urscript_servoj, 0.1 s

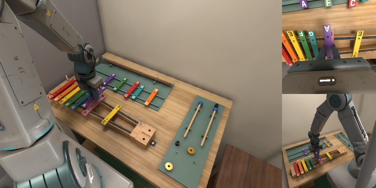R joints -58 22 -26 130 18 32 19, 364 217 902, 0 -1 -100, 0 -100 1, 20. Torso joints 516. Camera 67 -213 1436, 58 36 -73, 53 -85 1
servoj([-1.0162, 0.3908, -0.4490, 2.2614, 0.3084, 0.5561, 0.3265])
rq_move(208)
set_torso([0.516])

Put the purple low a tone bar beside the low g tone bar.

servoj([-1.0909, 0.4075, -0.4564, 2.2626, 0.3418, 0.5463, 0.3654])
rq_move(224)
